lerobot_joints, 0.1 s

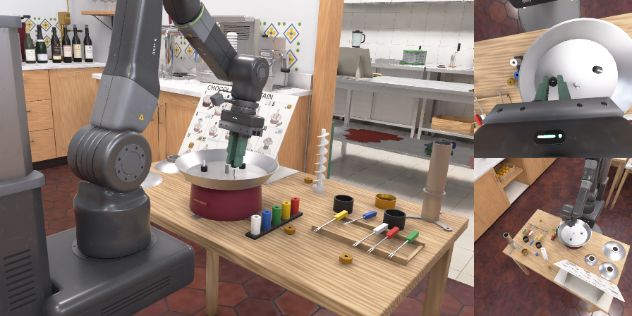R joints -6 24 105 2 63 9, 396 -22 907, -20 1 -98, 7 100 0, 17. Torso joints 399. Base. Camera -366 -697 1219, 72 63 -29, 67 -75 3
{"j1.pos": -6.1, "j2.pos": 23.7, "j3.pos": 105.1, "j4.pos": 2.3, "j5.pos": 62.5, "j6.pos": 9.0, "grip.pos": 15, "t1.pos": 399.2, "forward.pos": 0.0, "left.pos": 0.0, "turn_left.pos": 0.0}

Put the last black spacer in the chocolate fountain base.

{"j1.pos": -6.3, "j2.pos": 23.5, "j3.pos": 106.0, "j4.pos": 1.9, "j5.pos": 61.0, "j6.pos": 9.5, "grip.pos": 0, "t1.pos": 399.2, "forward.pos": 0.2, "left.pos": 0.1, "turn_left.pos": 0.0}
